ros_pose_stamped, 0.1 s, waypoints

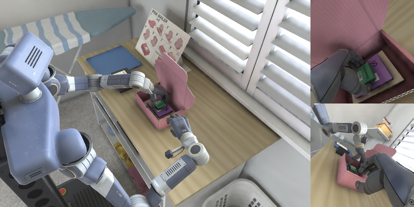R 506 -149 888, 12 63 -76, 14 75 64, 25, tips 15 27 124, 21 67 125, 4 67 125, -12 68 122, -27 70 109. L 576 59 818, 2 1 -100, -100 0 -2, 59, tips 15 -9 124, 21 -83 125, 4 -83 125, -13 -84 121, -27 -86 110. Base. Camera 86 -719 1773, 35 60 -72, 86 -52 -1
right_pose: {position: {x: 0.5061, y: -0.1485, z: 0.8880}, orientation: {x: 0.087, y: 0.935, z: 0.342, w: 0.032}}
right_gripper: {position: 0.0252}
right_thumb: {thumb_x: 0.0147, thumb_y: 0.0269, thumb_z: 0.1244}
right_index: {index_x: 0.0210, index_y: 0.0667, index_z: 0.1252}
right_middle: {middle_x: 0.0039, middle_y: 0.0675, middle_z: 0.1250}
right_ring: {ring_x: -0.0121, ring_y: 0.0679, ring_z: 0.1217}
right_little: {little_x: -0.0270, little_y: 0.0695, little_z: 0.1094}
left_pose: {position: {x: 0.5758, y: 0.0592, z: 0.8179}, orientation: {x: -0.706, y: 0.708, z: -0.003, w: 0.009}}
left_gripper: {position: 0.0593}
left_thumb: {thumb_x: 0.0151, thumb_y: -0.0090, thumb_z: 0.1244}
left_index: {index_x: 0.0210, index_y: -0.0833, index_z: 0.1254}
left_middle: {middle_x: 0.0039, middle_y: -0.0834, middle_z: 0.1250}
left_ring: {ring_x: -0.0128, ring_y: -0.0844, ring_z: 0.1214}
left_little: {little_x: -0.0273, little_y: -0.0862, little_z: 0.1096}
base: {forward: 0.0000, left: 0.0000, turn_left: 0.000}

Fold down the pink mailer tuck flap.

right_pose: {position: {x: 0.5060, y: -0.1467, z: 0.8879}, orientation: {x: 0.090, y: 0.936, z: 0.339, w: 0.032}}
right_gripper: {position: 0.0256}
right_thumb: {thumb_x: 0.0150, thumb_y: 0.0267, thumb_z: 0.1242}
right_index: {index_x: 0.0210, index_y: 0.0669, index_z: 0.1253}
right_middle: {middle_x: 0.0039, middle_y: 0.0676, middle_z: 0.1251}
right_ring: {ring_x: -0.0121, ring_y: 0.0678, ring_z: 0.1217}
right_little: {little_x: -0.0271, little_y: 0.0693, little_z: 0.1094}
left_pose: {position: {x: 0.5747, y: 0.0586, z: 0.8938}, orientation: {x: -0.710, y: 0.704, z: -0.007, w: 0.010}}
left_gripper: {position: 0.0314}
left_thumb: {thumb_x: 0.0151, thumb_y: -0.0244, thumb_z: 0.1245}
left_index: {index_x: 0.0210, index_y: -0.0697, index_z: 0.1255}
left_middle: {middle_x: 0.0039, middle_y: -0.0697, middle_z: 0.1251}
left_ring: {ring_x: -0.0128, ring_y: -0.0708, ring_z: 0.1215}
left_little: {little_x: -0.0273, little_y: -0.0718, little_z: 0.1096}
base: {forward: -0.0001, left: -0.0002, turn_left: 0.000}
